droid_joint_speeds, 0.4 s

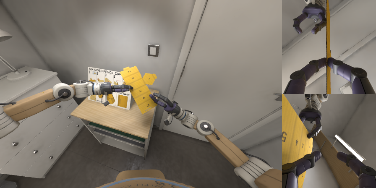R joints 15 25 -29 91 -23 46 5, 420 -77 333, 31 80 51, -58 -26 77, 29, tips 0 -23 146, 0 23 147. L joints 65 39 -75 85 -19 32 28, 487 42 326, 16 -98 -13, 53 20 -82, 0, tips 0 3 144, 0 -8 146. Torso joints 587. Camera 99 -3 661, 72 -2 -70, -3 -100 0

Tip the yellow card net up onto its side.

[1.29, -0.09, -1.13, -1.14, -0.15, 0.93, -0.85, 0.76, 0.000, 0.000, 0.000, 0.000, 0.000, 0.000, 0.43, 0.04, -0.44, 0.07, -0.27, -0.01, -0.86, 1.00, 0.000, 0.000, 0.000, 0.000, 0.000, 0.000, 0.000]
